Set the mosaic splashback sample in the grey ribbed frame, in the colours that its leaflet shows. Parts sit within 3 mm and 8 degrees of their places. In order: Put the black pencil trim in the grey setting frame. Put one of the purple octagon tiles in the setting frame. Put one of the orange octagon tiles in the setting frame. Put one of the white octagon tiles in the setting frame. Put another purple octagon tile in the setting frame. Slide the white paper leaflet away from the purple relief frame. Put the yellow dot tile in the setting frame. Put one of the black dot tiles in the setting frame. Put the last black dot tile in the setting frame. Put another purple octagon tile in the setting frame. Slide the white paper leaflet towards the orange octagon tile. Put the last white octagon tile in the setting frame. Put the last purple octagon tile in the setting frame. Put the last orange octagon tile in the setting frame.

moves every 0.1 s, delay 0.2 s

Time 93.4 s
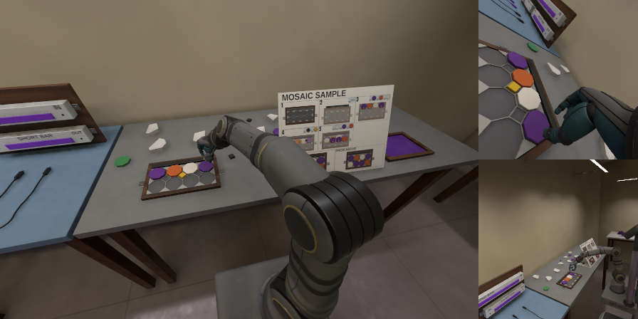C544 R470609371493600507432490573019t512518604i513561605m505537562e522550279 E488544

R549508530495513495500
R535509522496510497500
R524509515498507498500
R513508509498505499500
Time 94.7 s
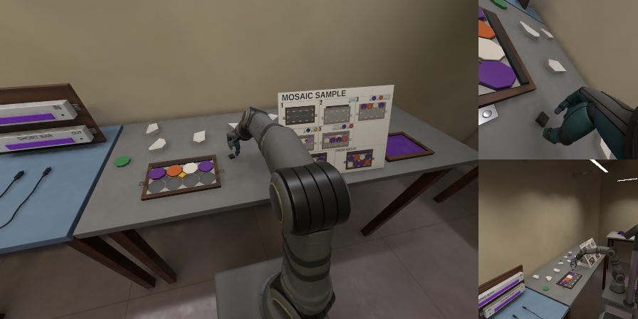C544 R489615383500600500448500585019t512518604i513561605m505537562e518552287 E488544

R498515500t500505500i500496500
R500511500i500496500
R501506501t500505500i500495500
Rt500504500i500495500
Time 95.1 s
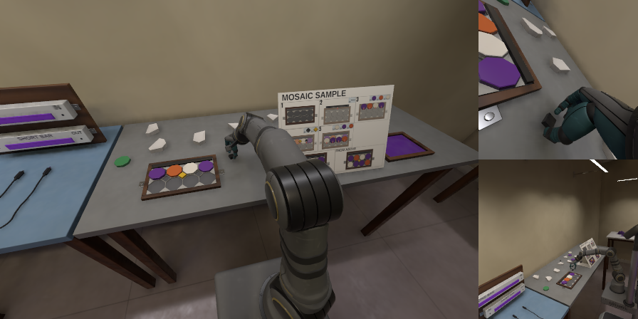C544 R488620383500600500448500585014t512521604i513559605m505537562e517552288 E488544

Rt500504500i500495500
R500501500t500501500i500497500
Rt500503499i500496499
Rt501508497i501492497m500500498
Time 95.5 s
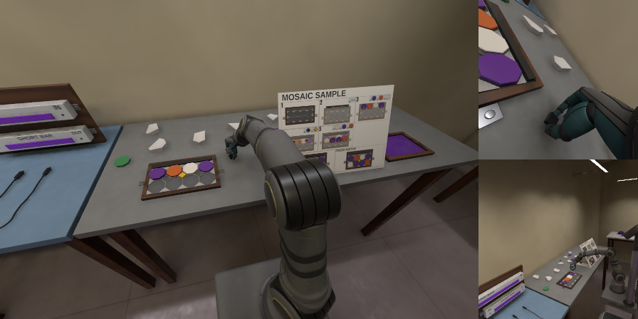C544 R488621383500600500448500585008t513525604i513554605m505537562e517552288 E488544

Rt501512496i502488496m500500497
hold
R500498500m500500497
R500492500
R499483499501498500500t501511497m500500497
R492473493503494501500
R483467485505489503500
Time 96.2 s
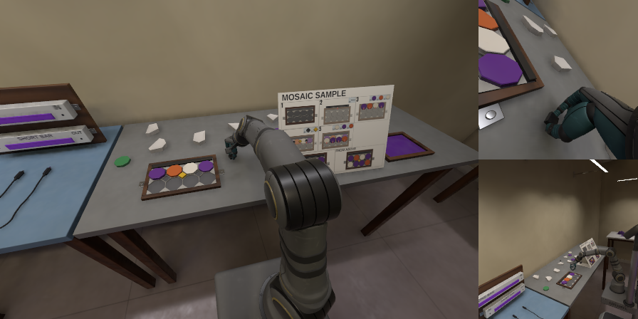C544 R487620383500600500448500585007t513525604i513553605m506537558e517552288 E488544

R468471472506484505500m500500498
R456480462507480506500
R449490455508479507500
R447497454508478508500m500500498
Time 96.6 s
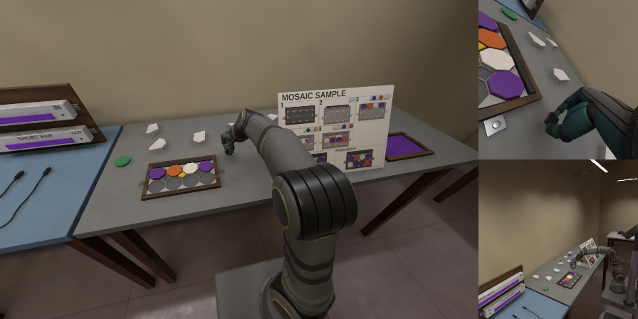C544 R481611378496600505438494578007t513525604i513553605m506537556e521550281 E488544

R451503458506480508500
R459507464505483507500
R471510474503488505500
R482510484502492504500
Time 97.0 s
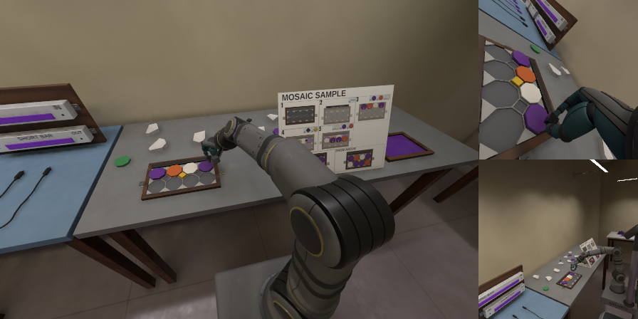C544 R465610364487599511423483562007t513525604i513553605m506537554e525549276 E488544

R490509491501495502500
R495507496501496502500
hold
hold
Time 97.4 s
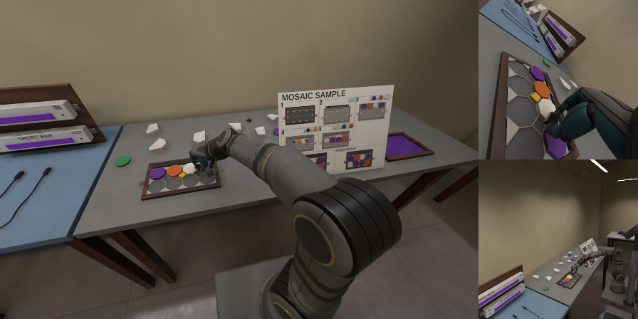C544 R458613359482598512419478554007t513525604i513553605m506537553e525549276 E488544

hold
hold
hold
R501505500
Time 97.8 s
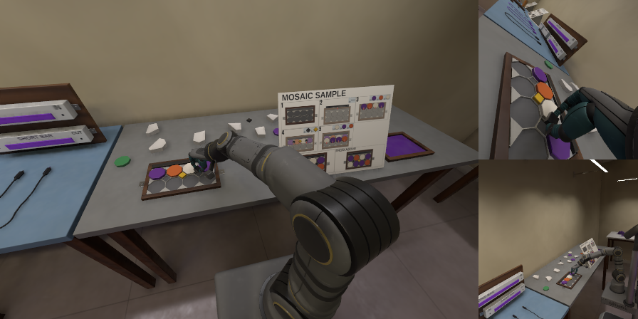C544 R458614358481597512418477552007t513525604i513553605m506537553e525549276 E488544

R502509500
R503511500
R502509500t501508498i501492498m500501499
R501506500t500503499i500497499m500501500
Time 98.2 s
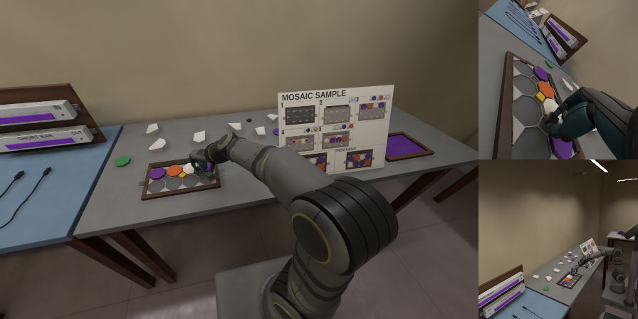C544 R458616358481597512418477552007t513525604i513553605m506537553e524549276 E488544

Rt500499500i500501500m500499500
Rt500499500i500501500m500499501
Rt500498500i500502500
Rt500498500i500502500
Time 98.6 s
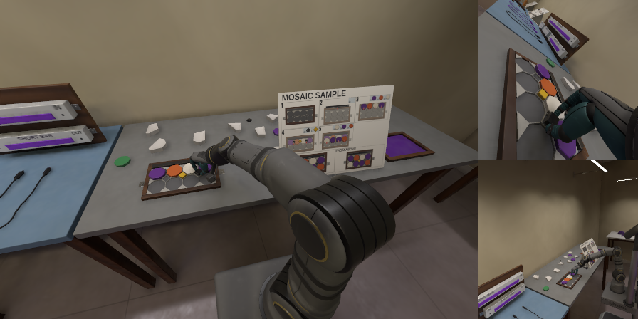C544 R458618358481597512418477552010t513524604i513555605m506537553e524549276 E488544

hold
hold
hold
R501499501
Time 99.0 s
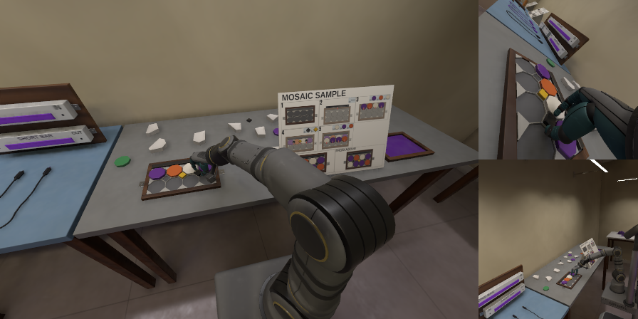C544 R459617358481597512418477552012t512522604i513557605m506537554e524549276 E488544

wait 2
Ri500501500m500500503
R500499500t500499500m500500505
R500495500t500496500i500504500m500500505
R501488500m500500505
R506483505499503500500m500500502
R516481513498509500500m500500503
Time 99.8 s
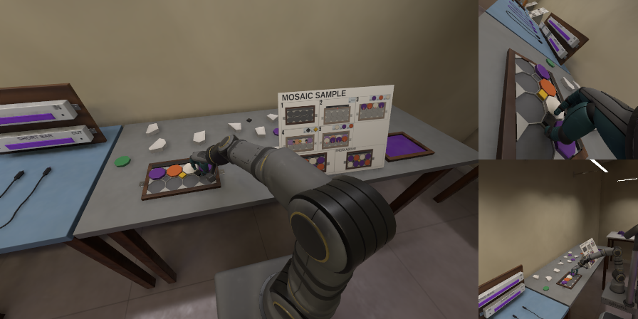C544 R459616358481597512418477552016t512519604i513560605m506536559e524549276 E488544

R528484522497515499500
R539489530496520499500
R545494535495523500500
R548497538495525501500
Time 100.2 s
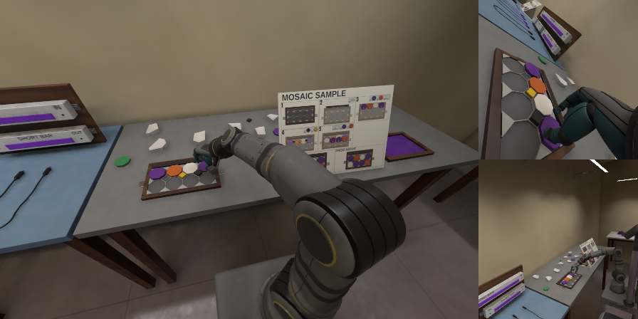C544 R465611363483598512425479563018t512518604i513561605m506536562e526549275 E488544

R550499539495526501500
R550499539495526501500
R549500537495525501500
R545500535496523501500
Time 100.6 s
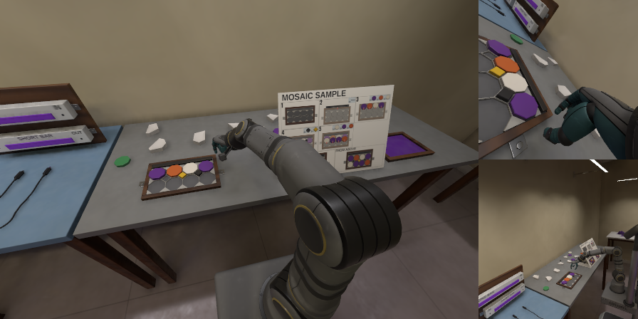C544 R480610375485598511445483582018t512518604i513561605m506536562e525549278 E488544

R539500530497519501500
R530500523498515501500
R521500515499510501500
hold
